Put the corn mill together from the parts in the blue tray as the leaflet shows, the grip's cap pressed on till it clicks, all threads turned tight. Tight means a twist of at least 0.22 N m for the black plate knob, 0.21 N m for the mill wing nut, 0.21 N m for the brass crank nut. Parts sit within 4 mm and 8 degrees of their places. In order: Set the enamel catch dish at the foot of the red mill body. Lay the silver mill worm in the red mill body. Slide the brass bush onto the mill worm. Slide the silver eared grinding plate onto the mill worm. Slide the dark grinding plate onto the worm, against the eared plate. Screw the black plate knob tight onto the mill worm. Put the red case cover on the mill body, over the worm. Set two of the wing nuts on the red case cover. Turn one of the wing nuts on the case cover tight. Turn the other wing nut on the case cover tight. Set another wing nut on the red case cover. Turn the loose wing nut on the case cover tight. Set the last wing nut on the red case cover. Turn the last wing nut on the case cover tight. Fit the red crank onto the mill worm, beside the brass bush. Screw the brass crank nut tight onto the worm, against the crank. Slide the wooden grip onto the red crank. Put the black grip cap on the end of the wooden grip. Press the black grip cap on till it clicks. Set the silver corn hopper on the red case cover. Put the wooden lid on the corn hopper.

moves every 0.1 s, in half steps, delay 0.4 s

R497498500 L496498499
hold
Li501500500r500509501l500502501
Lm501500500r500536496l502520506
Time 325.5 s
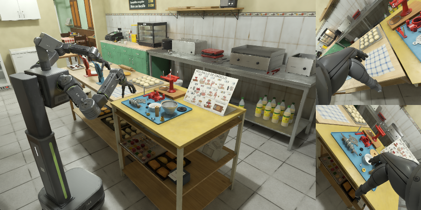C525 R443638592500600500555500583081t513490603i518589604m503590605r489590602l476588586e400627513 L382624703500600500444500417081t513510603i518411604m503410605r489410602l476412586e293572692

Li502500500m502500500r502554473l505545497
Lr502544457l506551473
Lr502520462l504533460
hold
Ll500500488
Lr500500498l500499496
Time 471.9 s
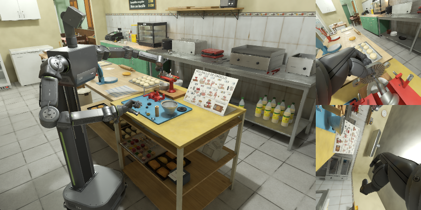C525 R471638529596519481526455586026t513513591i513566591m506537562r492534555l482533550e357624484 L508643747538588529553505415003t514469605i520452605m508454605r491464547l482465543e433585699

L504494486
L504494488
hold
hold
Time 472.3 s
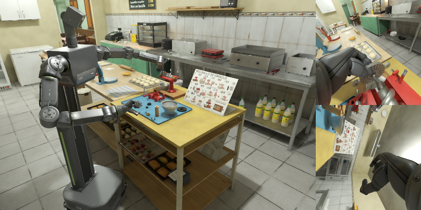C525 R471638529596519481526455586026t513513591i513566591m506537562r492534555l482533550e357624484 L510643745538588529553505415003t514469605i520452605m508454605r491464547l482465543e434585698

hold
hold
L497496496502500502500
L499494492
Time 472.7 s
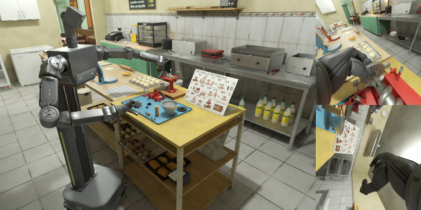C525 R471638529596519481526455586026t513513591i513566591m506537562r492534555l482533550e357624484 L511643744538588529553505415003t514469605i520452605m508454605r491464547l482465543e435586697

L504494486
L506494487
L506494487
L506494487
L506496485
L506496485
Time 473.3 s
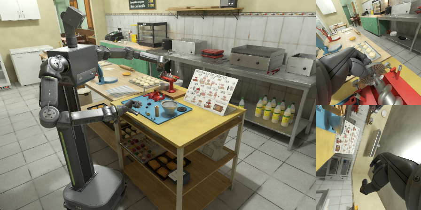C525 R471638529596519481526455586026t513513591i513566591m506537562r492534556l482533550e357624484 L511643743537588529553506415003t514469605i520452605m508454605r491464547l482465543e436586696

L506496485
L504496488
L501496492
hold
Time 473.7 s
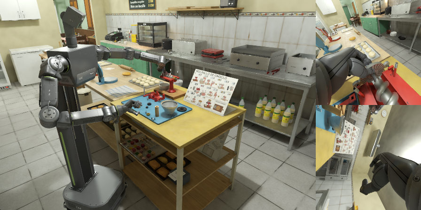C525 R471638529596519481526455586026t513513591i513566591m506537562r492534556l482533550e357624484 L513643741537588529553506415003t515469605i520452605m508455605r491464547l482465543e437587695

hold
hold
hold
L498498498t500487495i499504498m498508496
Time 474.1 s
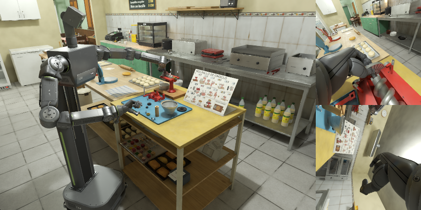C525 R471638529596519481526455586026t513513591i513566591m506537562r492534556l482533550e357624484 L514643739537588530553507415003t514469605i520452605m508454605r491464547l482465543e438587694

Lt500499500i500501500m500501500
Lt500501500i500499500m500499500
Lt500501500i500498500m500499500
Lt500502500i500498500m500498500
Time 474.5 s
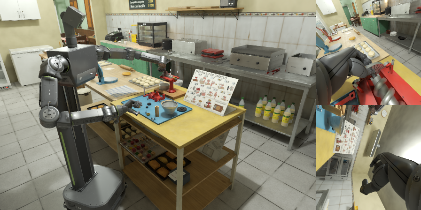C525 R471638529596519481526455586026t513513591i513566591m506537562r492534556l482533550e357624484 L514643739537588530553506415003t514469605i520452605m508454605r491464547l482465543e438587694

Lt500502500i500497500m500498500
Lt500507499i500492500m500491499r500500501l500500501
L496498497t499506499i500493500m499492499r500502505l501502505
Li500496500m499495500r500501504l500501504
